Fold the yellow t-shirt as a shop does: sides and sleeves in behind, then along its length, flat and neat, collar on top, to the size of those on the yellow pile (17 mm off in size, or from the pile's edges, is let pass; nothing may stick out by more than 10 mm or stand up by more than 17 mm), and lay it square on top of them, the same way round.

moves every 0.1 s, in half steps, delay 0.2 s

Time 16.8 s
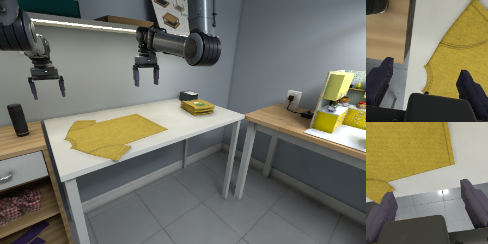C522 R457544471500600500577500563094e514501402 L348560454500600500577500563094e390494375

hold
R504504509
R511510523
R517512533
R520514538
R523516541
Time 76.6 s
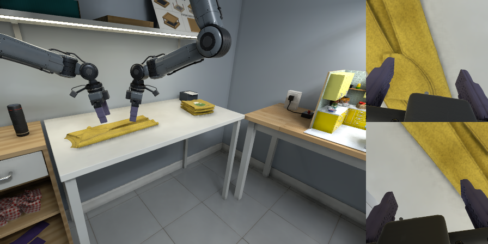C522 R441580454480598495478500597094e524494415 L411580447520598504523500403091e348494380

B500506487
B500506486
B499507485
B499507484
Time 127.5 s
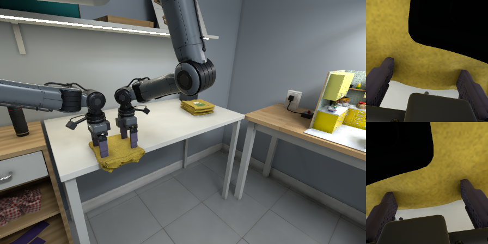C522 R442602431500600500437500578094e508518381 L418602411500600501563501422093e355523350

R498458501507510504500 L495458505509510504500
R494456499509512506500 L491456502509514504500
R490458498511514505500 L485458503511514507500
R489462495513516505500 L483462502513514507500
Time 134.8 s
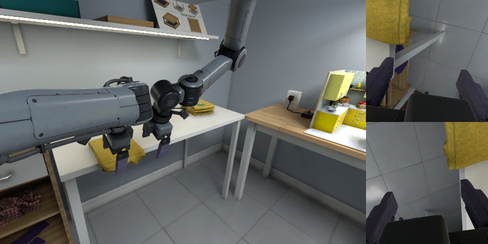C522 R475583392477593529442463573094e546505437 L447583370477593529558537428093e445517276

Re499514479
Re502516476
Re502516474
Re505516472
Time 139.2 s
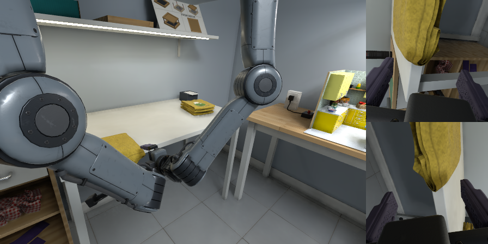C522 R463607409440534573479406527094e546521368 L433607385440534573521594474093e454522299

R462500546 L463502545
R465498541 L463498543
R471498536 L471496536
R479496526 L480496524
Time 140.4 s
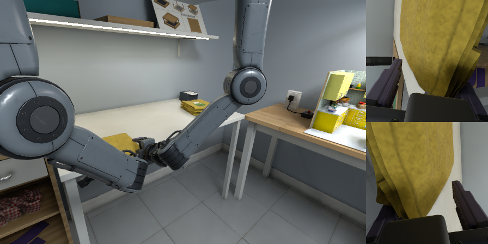C522 R453604421441535573478406527071e543523375 L424604397440534573521594473070e447523303

R503492495500500502492 L504490493500500500492
R503490497 L503492495
R503490497500500500493 L503492497500500500493
R502492499 L502490500
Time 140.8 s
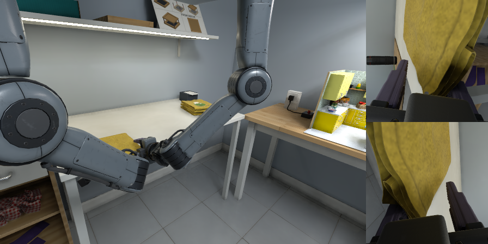C522 R454601420440534573479406527055e546522375 L424602396440534572521594473054e447523300

R500494498 L500494500
L500496500
L500498500
hold
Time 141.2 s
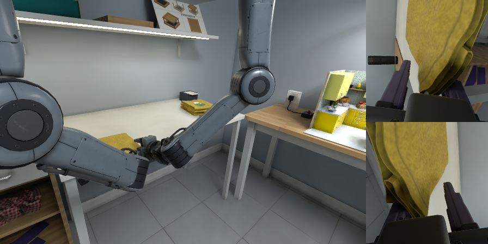C522 R455600420441535573478406527048e547522375 L425600396440534573521594473047e446523299

hold
hold
hold
L498500500
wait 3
R500500500500500500493 L500502500500500500493
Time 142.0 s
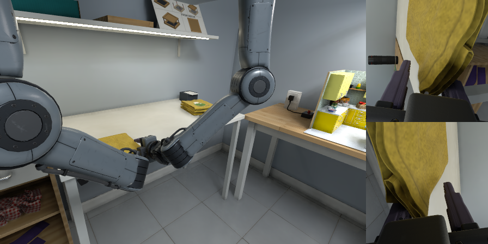C522 R455600420441535573478406527048e547522375 L424600396440534573521594473047e446523298

R498502500500500500486 L502504499500500498486
R500506500 L504506499
R502506499500500500486 L503506497500500500479
R503506497 L502506499
R503508497500500500493 L503506497500500500490
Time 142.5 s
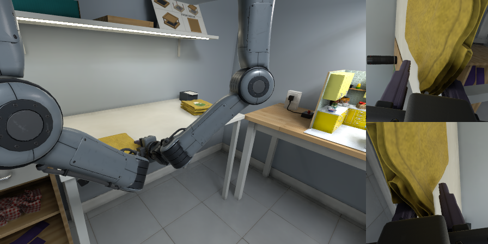C522 R454601420441535573478406527028e546522375 L425601395441535573522594473039e446523299

R503508497 L503506497500500500490
R503506497500500500490 L503506497500500500490
R503506497500500500490 L503506497
R503506497500500500496 L501506496500500500494
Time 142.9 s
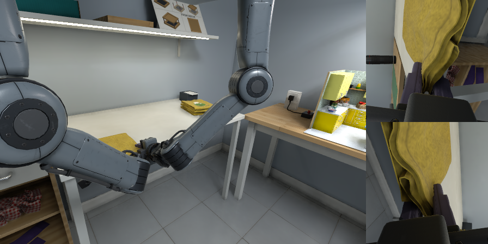C522 R455602419441534573478406527020e545522374 L425602395440534573522594473017e447523299

R502504499 L500506498
R500504500
R500502500 L502502500
hold
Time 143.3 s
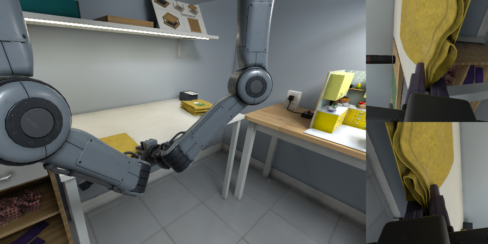C522 R456604418440534573478406527011e544522373 L426604394441534573522594474009e448523300

hold
R500502500500500500495 L500502498500500500495
R500500500500500500495
L500500500
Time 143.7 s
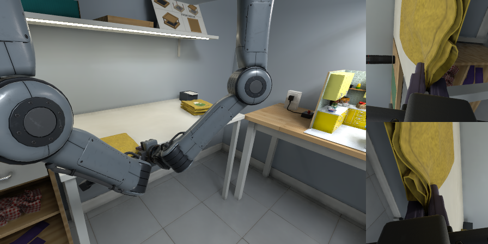C522 R456604418441534573478406527009e544522373 L426604394440534573522594474009e448523301

hold
R500502498
hold
hold
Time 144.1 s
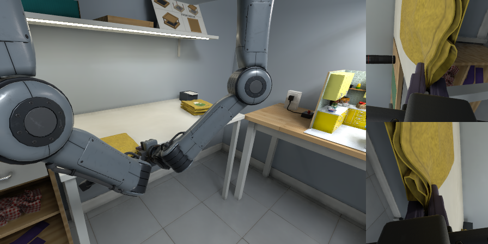C522 R456604418440534573479406527009e544522373 L426604394440534573522594474009e448523301

hold
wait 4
Le481502510
Le469502517
Le471502520
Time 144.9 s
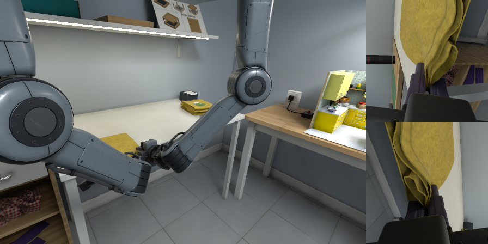C522 R456604418441534573479406527009e544522373 L426604394440534573522594474009e447523301

Le475502519
Le474500521
Le476500521
L500502500e478500522
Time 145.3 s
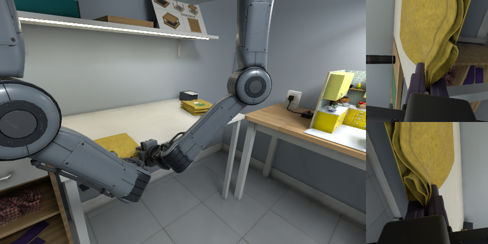C522 R456604418441534573479406527009e544522373 L426604394441534573522594474009e441523306

Le478498522
Le480498522
Re495502519
Re492504533
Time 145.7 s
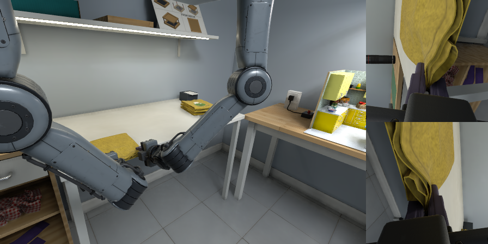C522 R456604418441534573479406527009e544522373 L426604394440534573522594474009e437523310

Re490504535
Re488502532
Re489502530
Re487500530
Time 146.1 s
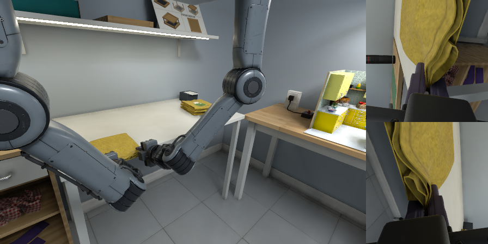C522 R456604418440534573479406527009e543523379 L426604394440534573522594474009e436523311

Re485500529
R500494502499500496500 L500494500497500497500
R500484500494500492500 L500484500491500494500
R500474498490500491500 L500474500488500491500
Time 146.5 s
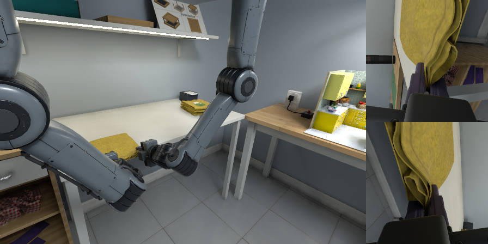C522 R456604418441535573478406527009e540523385 L426604394440534573522594474009e436523311

R500468500488498491500e539492544 L500468502488500491500
R498464501486498488500 L498464501486502488500
R497462503485500486500 L498462501485500486500
R498458501483500486500 L496458501483500486500e447486487
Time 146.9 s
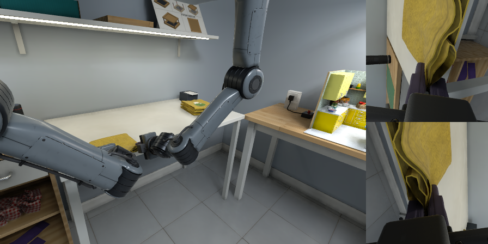C522 R456597418444546568470411536009e549522395 L426597394444547568530588464009e423521305

R500454502483500486500 L500456502483500486500e449486490
R499452504481500485500 L499454504481500485500e455486489
R497452503479500483500 L497450503479500483500e461484491
R497450503479500483500 L497448503479500483500e464484496
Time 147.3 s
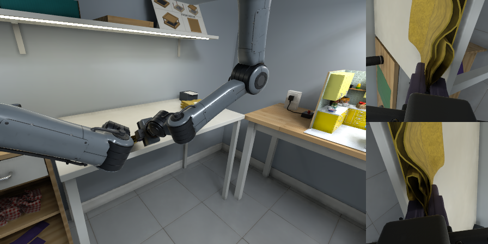C522 R455588419449560562462420546009e554520401 L426588394449560562538580454009e414519303

R495448503479500483500 L497450503479500483500
R497450503479500483500 L499452504479500483500
R497450505479500483500 L497450503479500483500
R497452505481500483500 L497450503479500485500
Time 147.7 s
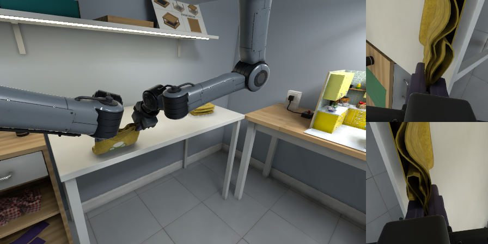C522 R455576419458575551452434558009e557518406 L425577395459575551547566442009e406515301

R497454503481500483500e466494537 L497454503481500485500
R497456503481500485500e459486558 L497456503481498485500
R497458503481500485500e462482563 L497458503483500486500
R497462503483502486500e469482550 L497460505485500486500
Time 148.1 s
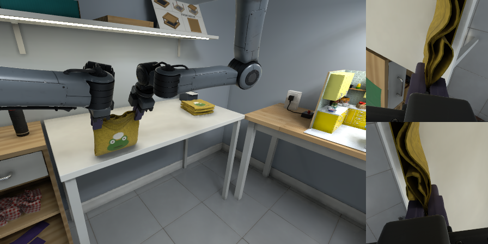C522 R454566420468586539445449566009e553517412 L425566395468587539555550433009e402513303

R500466502485500486500e476486533 L500466500484500488500
R500470502486500488500 L500470502486500488500
R498474501488500491500 L497474503488500491500
R500482502493500494500 L500482500491500494500
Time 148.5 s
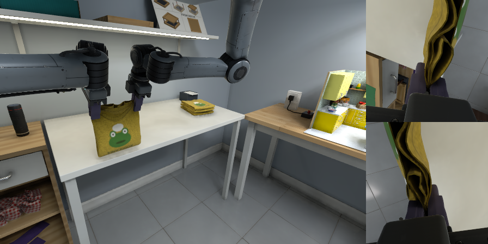C522 R454556421478594527440465572009e545514424 L424557396478594527559535427009e402514306

hold
hold
hold
hold
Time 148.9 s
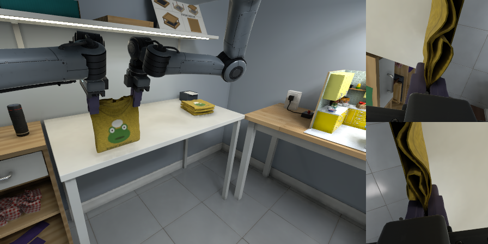C522 R454554421480595524439469573009e543513425 L424554396481595524560530426009e402514307

hold
R500500500499500498500
hold
hold
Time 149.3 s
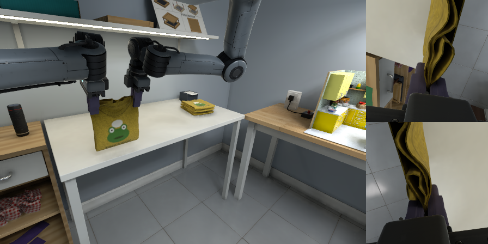C522 R454554421480595524439469573009e543513425 L424554396481595524560531426009e402514307

hold
hold
hold
hold
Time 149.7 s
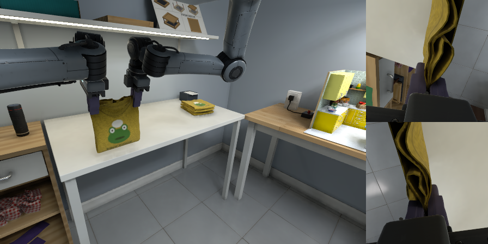C522 R454554421481595523439470573009e543513425 L424554396481595524560531426009e402514307

hold
hold
hold
hold
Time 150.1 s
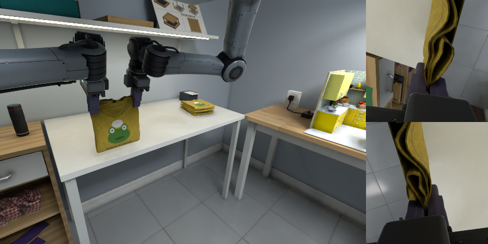C522 R453554421481595523439470573009e543513425 L424554396481595524560531426009e402514307

hold
hold
hold
hold
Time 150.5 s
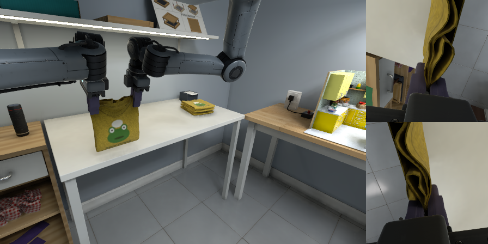C522 R453554421481595523439470573009e543513425 L424554396481595524560531426009e402514307

hold
hold
hold
hold
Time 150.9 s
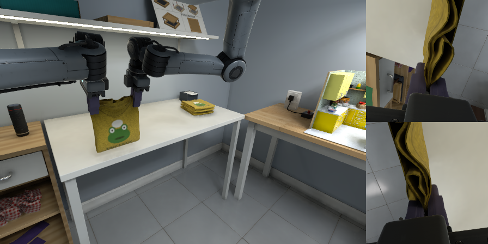C522 R454554421481595523439470573009e543513425 L424554396481595524560531426009e402514307

hold
B501499500
B502494499
B503487498
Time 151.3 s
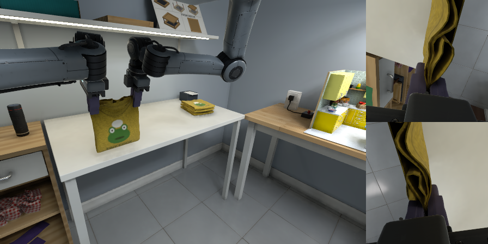C522 R454554421481595523439470573009e543513425 L424554396481595524560531426009e402514307

B505479497
B507472495
B509466494
B510460494
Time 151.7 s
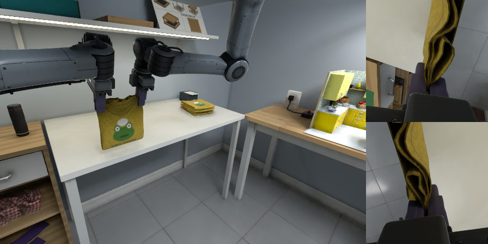C522 R460554428481595524440470574009e549513432 L430554404481595524559531425009e408514316

B511454493
B512449492
L501500502 B514445492
B515441491
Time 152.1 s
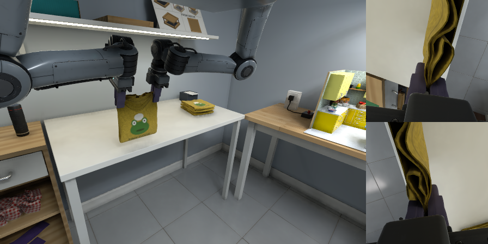C522 R474554445482595524441470575009e564513447 L444554422482595524558531424009e420514334

B515438491
B515435490
B516433490
B517432489
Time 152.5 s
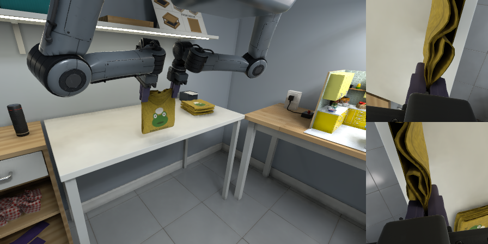C522 R492554466482595525443470576009e579513462 L461554443482595525556531423009e432514352

B517432489
B516433490
B516434490
B516435490
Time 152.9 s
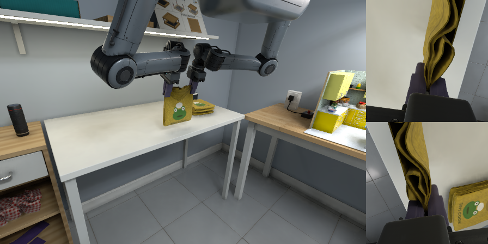C522 R518554493483595525446470578009e608513489 L487554472483595525553531421009e457514385

B515437490
B514441491
B513445492
B513450493
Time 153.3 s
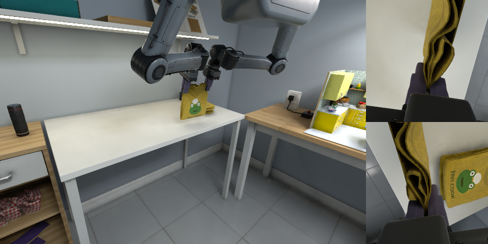C522 R541554516484595526448470580009e630513508 L509554495484595526550531419009e476514409

B512455493
B510460493
B508466495
B506473496
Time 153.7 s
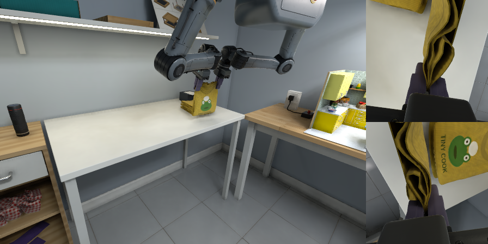C522 R556554530484595526450470581009e643513519 L523554510484595526549531418008e488514423

B505479497
B504486498
B502493499
hold
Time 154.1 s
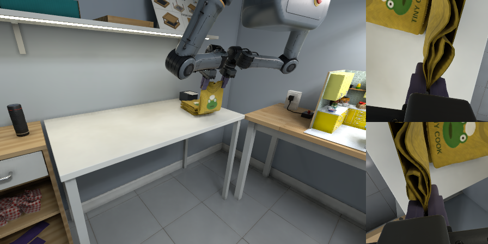C522 R566554538485595526451470582009e654513528 L533554519485595526548531418008e497514433

hold
hold
hold
hold
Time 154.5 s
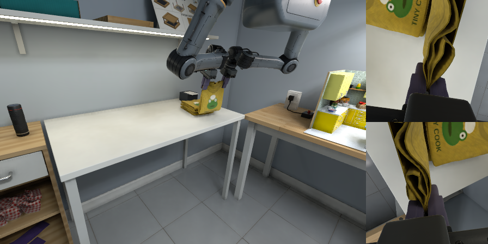C522 R566554539485595526451470582009e655513529 L533554519485595526548531418008e498514435

hold
hold
hold
hold
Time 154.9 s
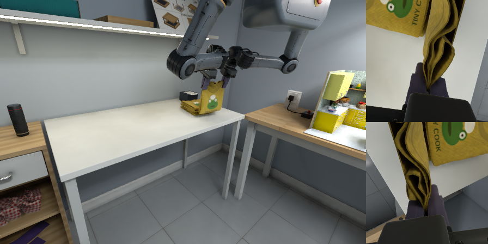C522 R566554539485595526451470582009e655513529 L533554519485595526548531418008e498514435

hold
hold
hold
hold
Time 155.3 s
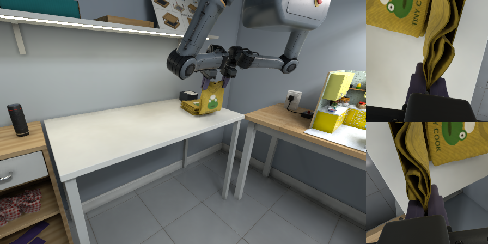C522 R566554539485595526451470582009e655513529 L533554519485595526548531418008e498514435

hold
hold
hold
B506500500
B520500499
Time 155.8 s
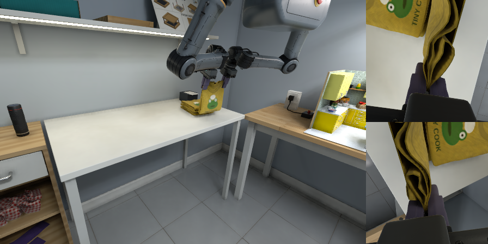C522 R566554539485595526451470582009e655513529 L533554519485595526548531418008e498514435

B536500497
B545500496
B546500497
B540500497
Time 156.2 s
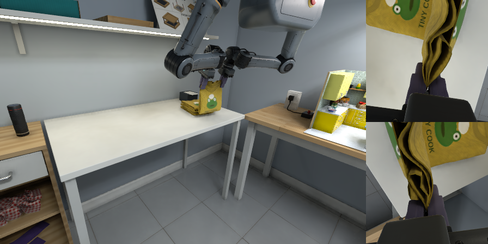C522 R561554548485595526451469582009e649513540 L528554529485595527547531417008e491514447

B526500498
hold
hold
hold
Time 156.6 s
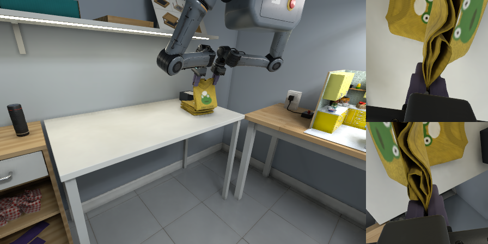C522 R554554563485595526452470582009e643513551 L521554544485595527547531417008e485514459

hold
hold
hold
hold
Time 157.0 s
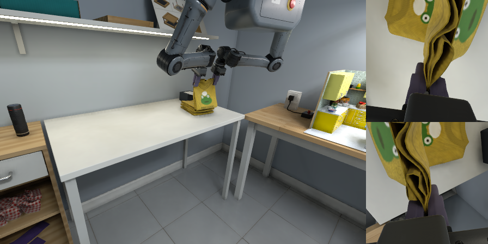C522 R555554561485595526452470582009e644513550 L522554542485595527547531417008e485514458

hold
hold
R496502507496500499500 L496500507496500499500
R492504515493502496500 L495504513493498496500
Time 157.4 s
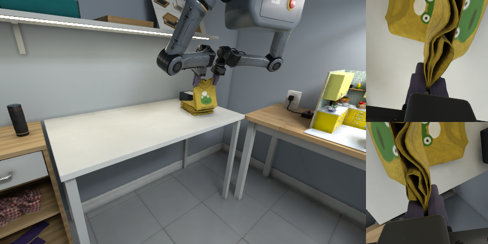C522 R555554561485595526452470582009e644513550 L522554542485595527547531417008e485514458

R489508520489502493500 L491508520489498493500
R488514526488500491500 L486514525485500492500
R483524529482500490500 L482522531482500490500
R482528533478500489500 L480528532478500489500
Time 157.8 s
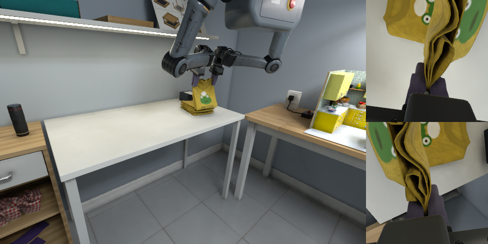C522 R553556565490598519451478585009e638517545 L519556546489598519548522415008e493518461

R481532535477500486500 L480534532476500488500
R481536537477500486500 L479536536477500486500
R479538536477500486500 L479538536477500486500
R479538534479500487500 L479538534478500489500
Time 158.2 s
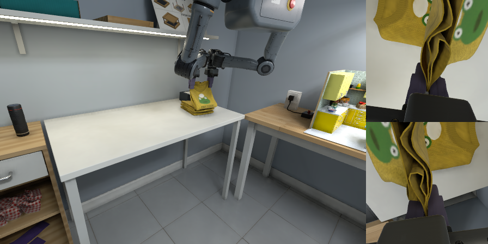C522 R548564573499600501450499587009e623519538 L515564554499600501550501413008e507520471

R479538534479500487500 L479538534478500489500
R481540535479502487500 L480538532477500486500
R484538533480502487500 L482536531478500489500
R485534527482500490500 L483536527482500490500
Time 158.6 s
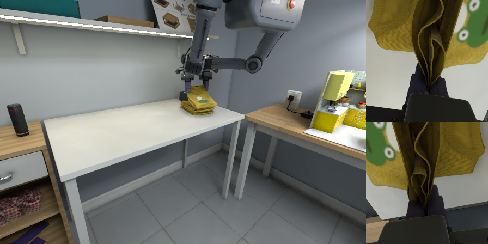C522 R544573581510598483452520585009e604515538 L511573561510598483549480415008e516516486

R489530522483500492500 L487532521486500490500
R490526516487500493500 L490524516487500493500
R494514509 L496512509
L499504504
